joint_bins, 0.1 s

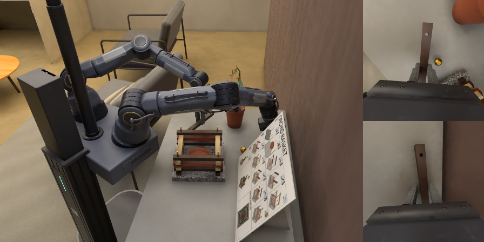R joints 53 64 39 62 -79 53 -24, 552 -570 19, 14 -27 -95, 45 -84 30, 32. L joints -30 87 40 61 -62 69 79, 408 -241 69, 1 0 -100, -2 -100 0, 19. Torso joints 572. Base. Camera -518 -966 937, 59 54 -59, 64 -76 -6

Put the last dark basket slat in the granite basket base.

128 125 128 129 129 129 128 75 128 128 128 128 128 128 128 0 128 128 128 128
